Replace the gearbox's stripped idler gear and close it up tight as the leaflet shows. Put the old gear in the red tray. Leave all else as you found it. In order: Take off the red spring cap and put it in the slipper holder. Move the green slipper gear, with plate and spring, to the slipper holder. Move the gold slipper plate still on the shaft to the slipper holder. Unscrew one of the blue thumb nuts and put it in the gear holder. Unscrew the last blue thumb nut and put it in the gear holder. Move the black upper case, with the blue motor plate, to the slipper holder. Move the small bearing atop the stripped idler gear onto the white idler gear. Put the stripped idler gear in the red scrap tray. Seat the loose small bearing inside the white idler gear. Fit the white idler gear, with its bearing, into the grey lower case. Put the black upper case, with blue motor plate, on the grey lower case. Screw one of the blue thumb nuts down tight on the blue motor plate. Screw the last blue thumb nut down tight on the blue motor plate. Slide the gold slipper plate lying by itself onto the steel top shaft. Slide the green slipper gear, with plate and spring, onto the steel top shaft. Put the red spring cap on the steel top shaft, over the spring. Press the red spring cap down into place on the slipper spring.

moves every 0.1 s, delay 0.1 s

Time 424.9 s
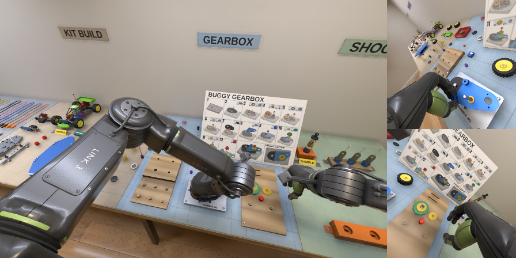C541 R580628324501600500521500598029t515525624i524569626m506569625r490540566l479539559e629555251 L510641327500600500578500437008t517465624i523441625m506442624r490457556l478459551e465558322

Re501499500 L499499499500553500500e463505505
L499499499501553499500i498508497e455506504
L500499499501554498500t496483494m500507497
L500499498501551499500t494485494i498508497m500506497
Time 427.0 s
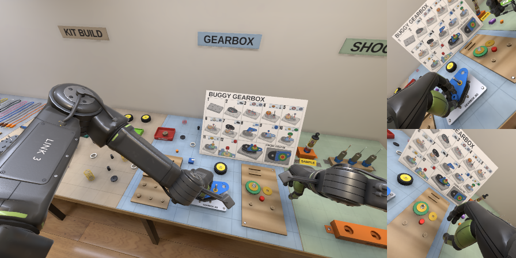C541 R580628324501600500521500598029t515525624i524569626m506569625r490540566l479539559e630556251 L509641327499600501459501409007t515464624i523439626m506445624r490457556l478459551e437550323

L500499498499501500500
hold
hold
L499499498500503499500
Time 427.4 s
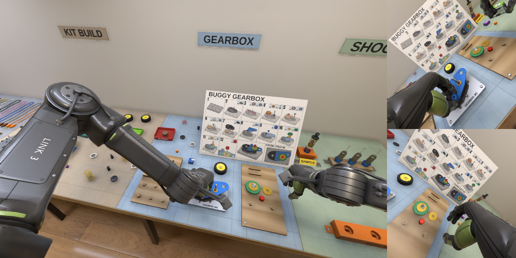C541 R580628324501600500521500598029t515525624i524569626m506569625r490540566l479539559e630556251 L509641327499600501456500410007t515464623i524439626m505445624r490457556l478459551e437550323

L498499499500506499500e490501499
L498499499500507500500e489503499
L499499499500507500500i497518493m500505497e491506498
hold
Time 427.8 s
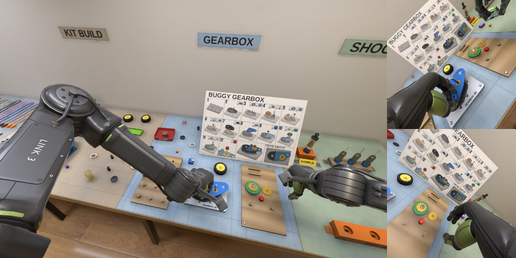C541 R580629324501600500521500598029t515525624i524569626m506569625r490540566l479539559e629556251 L509642327499600501448501414007t516464623i524439626m505445624r490457556l478459551e433552322

hold
L499498499499500500500
hold
L499499499500500500500
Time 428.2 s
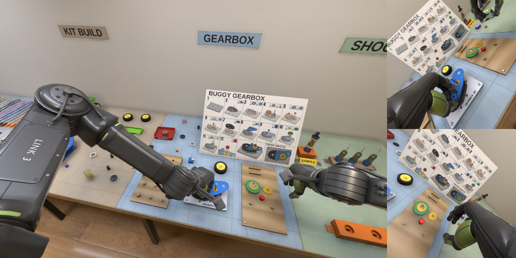C541 R580627324501600500521500598029t515525624i524569626m506569625r490540566l479539559e630555251 L509640327499600501446500416007t516463623i524439626m505445624r490457556l478459551e432550322

hold
Lt500480492
hold
Lt500484494i497514494m500504498
L501499499t500495499i499505499m500501500
L502499498499498499500t500501500i500499500m500499500
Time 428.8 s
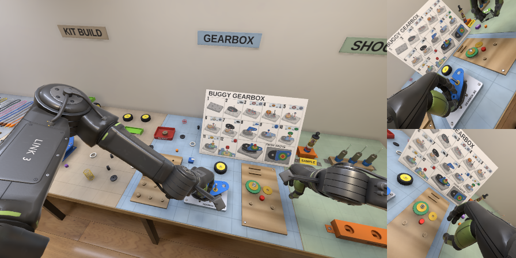C541 R580627324501600500521500598029t515525624i524569626m506569625r490540566l479539559e629555251 L509640327499600501446500416007t516463623i524439626m505445624r490457556l478459551e432550322

L502499498499490499500t500503500i500497500m500496500
L502499499499479500500t500504500i500495500m500495500
L501499499499467500500t500507500i500494500m500491500r500502504l500500503
L500499500500458500500i500497499m501491500r500501504l500501503
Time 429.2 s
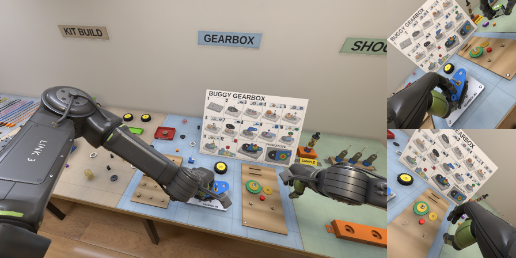C541 R580627324501600500521500598029t515525624i524569626m506569625r490540566l479539559e630555251 L510640327500600500460500408014t515467624i524436626m505441625r490457556l478459551e436553323

L499500500500453501500i499500499m501495500r500502507l501502506
L499500500500452501500i499501500m501499501r500501504l501501503
L499500500499452500500r500499503l500500503
L498500499499453500500r500500502l500500502
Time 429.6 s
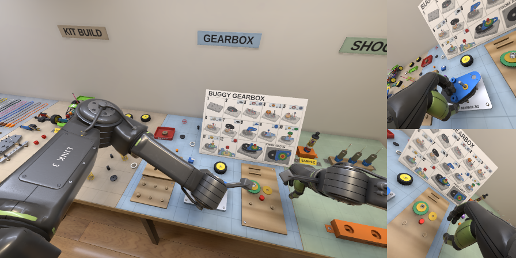C541 R580627324501600500521500598029t515525624i524569626m506569625r490540566l479539559e629555251 L510640327500600500532500405024t515473624i524433625m506433625r490459563l478460556e451563323

L498500499500453501500r500500502e528514495
L498500499500455501500t500500501e528500496
L499499499500463500500r500500501l501500501e523494497
L499499500500473500500r500501501e516495498
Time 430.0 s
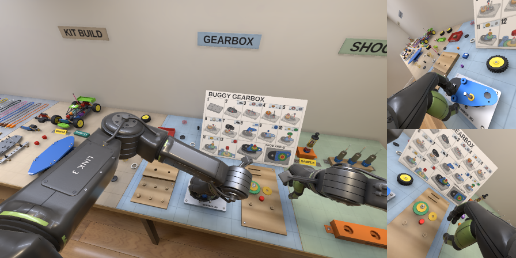C541 R580628324501600500521500598029t515525624i524569626m506569625r490540566l479539559e629556251 L509641327500600500580500441025t515473624i523433625m506433626r490459564l478460558e460567322

L499498500500485500500
Lr500501501
L499499499l500501501
hold
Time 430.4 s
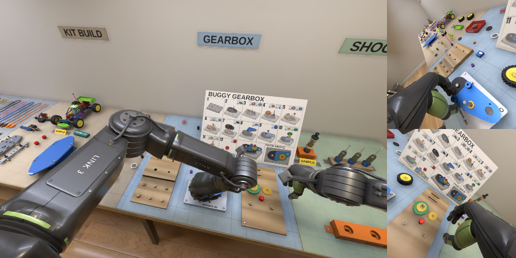C541 R580628324501600500521500598029t515525624i524569626m506569625r490540566l479539559e629556251 L509641327500600500593500463024t515473625i523433625m506433626r490460566l479460559e463566322

Lt500494500i500505500m500506500
hold
L499499500500501500500t500494500i500506500m500506500
L499499500500502500500t500497499i500501499m500501499
